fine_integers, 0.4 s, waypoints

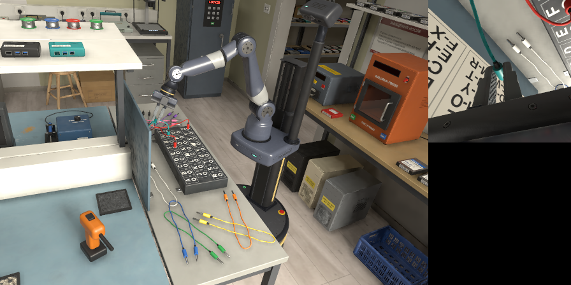R 594 -201 200, 46 1 -89, -67 66 -34, 13. Base. Camera 1418 873 924, -65 -56 -52, -70 70 12
59411,-20074,20001,-11161,24504,-2516,1252,0,0,0

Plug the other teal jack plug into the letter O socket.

56928,-18818,22991,-13627,24743,-5625,37,-1,0,0
